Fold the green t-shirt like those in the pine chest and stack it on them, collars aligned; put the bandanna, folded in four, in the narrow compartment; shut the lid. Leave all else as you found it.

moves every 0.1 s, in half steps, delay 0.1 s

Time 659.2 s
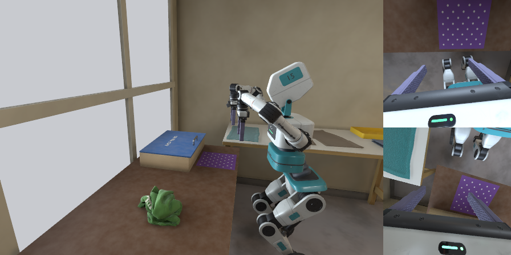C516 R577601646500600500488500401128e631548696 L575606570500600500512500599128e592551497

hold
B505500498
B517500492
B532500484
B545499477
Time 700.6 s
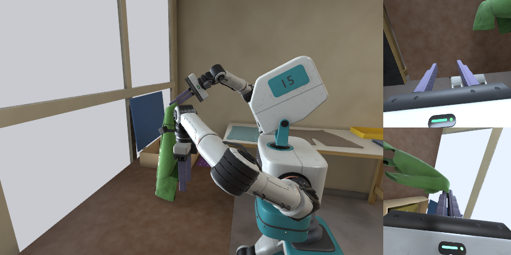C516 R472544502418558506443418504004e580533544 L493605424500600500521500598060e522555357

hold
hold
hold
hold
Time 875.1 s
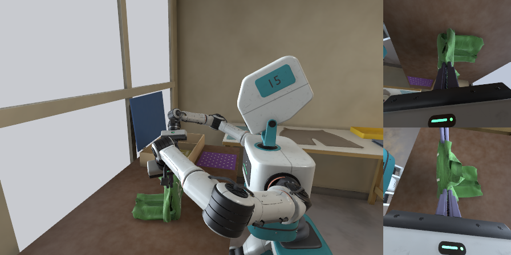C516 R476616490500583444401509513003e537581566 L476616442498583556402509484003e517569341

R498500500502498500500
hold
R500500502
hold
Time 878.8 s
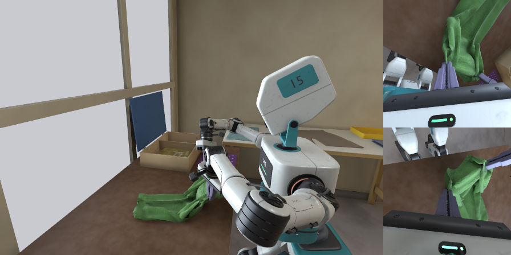C516 R519632489501590457443466425003e566588573 L519632443501590543441466573003e534572340

R528530498507472513500 L527530502493528514500
R528532498507470515500 L527532502491530514500
R526534498509470512500 L527534502491530512500
R527534500512472509500 L527536502488530511500
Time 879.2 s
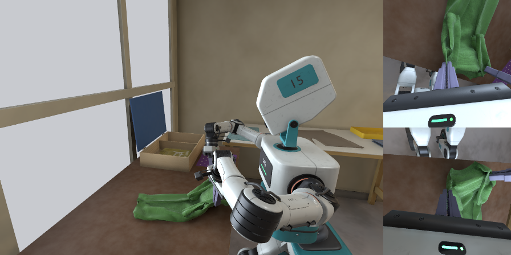C516 R525639489500593463465465413003e568590574 L525639443499593537463465586003e531572343

R526538498512472509500 L527538500488528509500e483494533
R526540498512470509500 L525540501488528509500e483492535
R524542499512470509500 L525540503488530509500
R522540499512474508500 L523540503490526509500
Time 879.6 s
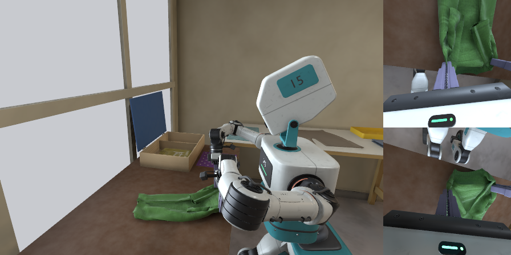C516 R531647488501596472487472405003e566591573 L531647444500596528485472595003e527571349

R514524499507484505500 L515524501493516506500
hold
R500500500 L500500500
R500500500
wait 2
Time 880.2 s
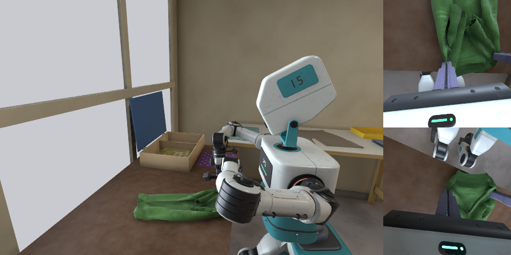C516 R533652488500597476498476403003e565593572 L534652444499597524495476597003e524572355

hold
R500500492498498500500 L500502508502502500500
R500502484496496501500 L499502515504504501500
R500504484494496501500 L500502516506504501500
R499502486494496501500 L501502514506502501500
R500500490494498501500 L500502510506502501500
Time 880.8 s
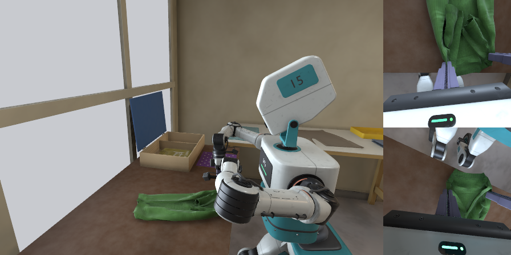C516 R533652486500596473500473404003e564593572 L534652447500596527497473596003e524573355

R501500494494498501519 L499500506506504501519
L501500504504502501500
R500500498 L500500502
hold
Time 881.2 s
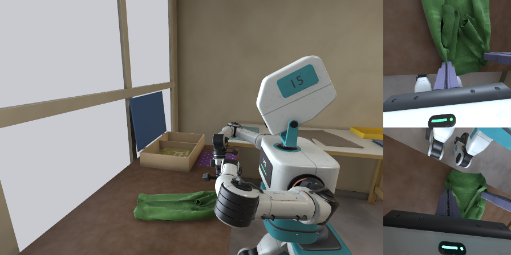C516 R533652484500595470501470405003e565594573 L534652448500595531499469595003e524574354

hold
hold
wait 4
R500500500498500498500
R499500494496500499500 L499498506504500499500
